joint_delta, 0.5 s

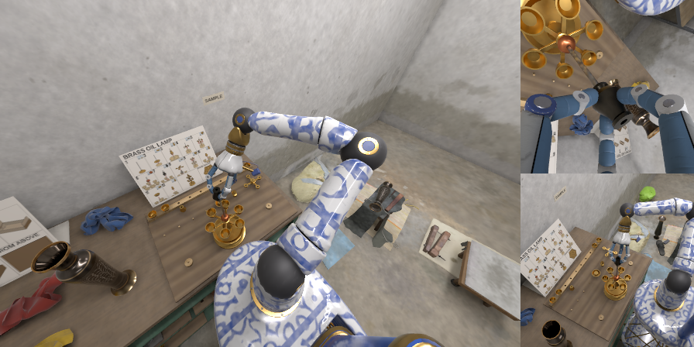R joints 87 59 101 116 -22 76 -78, 368 2 333, -14 57 -81, -18 79 59, 24, tips 0 -19 144, 18 10 145, -18 10 145. Torso joints 584. Base. Camera 3 104 826, 53 -40 -75, -60 -80 0

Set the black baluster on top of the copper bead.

R495526449537460450485485t500528483i465481472m536480471
